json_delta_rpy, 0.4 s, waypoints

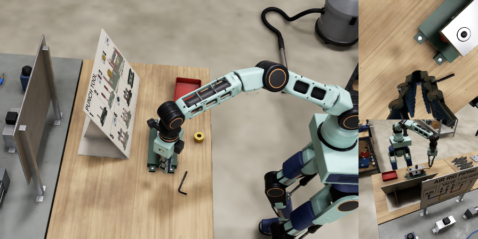R 670 159 1009, -1 -1 -100, -50 -87 1, 11. Base. Camera 739 1086 2410, -6 -63 -77, -100 0 8

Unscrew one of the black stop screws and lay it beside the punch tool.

{"arm": {"position": {"x": 0.2, "y": 0.4, "z": -48.8}, "rotation": {"roll": 0.4, "pitch": -0.6, "yaw": 1.5}, "grip": 0.00}}
